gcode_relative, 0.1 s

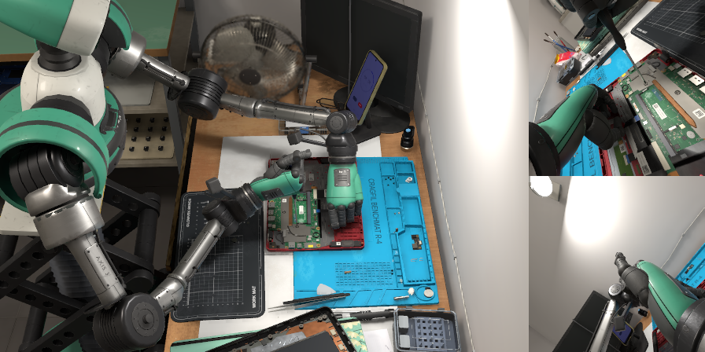R 480 19 220, 42 83 37, 85 -50 15, 0, tips 54 100 77, 23 46 56, 5 45 53, -12 42 46, -29 41 44. L 555 -10 10, 0 1 -100, 6 100 1, 1, tips 18 -35 106, 18 -59 108, 6 -43 74, -10 -40 66, -22 -39 60. Base. Camera 439 -1183 1246, -2 73 -68, 100 -3 -6

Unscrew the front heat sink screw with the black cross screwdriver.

T1 G91 G1 X-3.4 Y0.8 Z0.0 A0.2 B0.0 C4.0 S0.0
T2 G91 G1 X0.0 Y0.0 Z0.0 A0.0 B0.0 C0.0 S3.0
